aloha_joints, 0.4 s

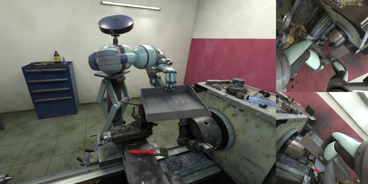R joints 104 42 -96 114 46 -117 105, 574 -270 350, 22 -32 -92, 62 -68 38, 2, tips 16 34 124, 21 52 125, 4 51 123, -12 48 122. L joints 82 15 -86 117 25 -52 -118, 493 -198 360, 51 -82 28, -20 20 96, 18, tips 14 -30 124, 23 -63 125, 7 -64 124, -10 -43 55. Torso joints 501. Camera 687 -883 578, -40 83 -39, 90 44 3
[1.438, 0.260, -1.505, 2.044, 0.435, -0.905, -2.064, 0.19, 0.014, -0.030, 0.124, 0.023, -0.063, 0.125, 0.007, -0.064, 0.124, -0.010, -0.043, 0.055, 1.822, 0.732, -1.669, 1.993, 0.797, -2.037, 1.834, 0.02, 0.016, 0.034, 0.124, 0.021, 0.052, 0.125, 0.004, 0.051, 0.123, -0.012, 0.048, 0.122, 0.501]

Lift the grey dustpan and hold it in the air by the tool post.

[1.430, 0.261, -1.502, 2.047, 0.418, -0.901, -2.059, 0.04, 0.020, -0.067, 0.106, 0.021, -0.046, 0.119, 0.005, -0.047, 0.117, -0.010, -0.043, 0.056, 1.823, 0.731, -1.669, 1.994, 0.797, -2.039, 1.834, 0.30, 0.015, 0.022, 0.124, 0.021, 0.068, 0.125, 0.004, 0.067, 0.125, -0.012, 0.067, 0.122, 0.501]
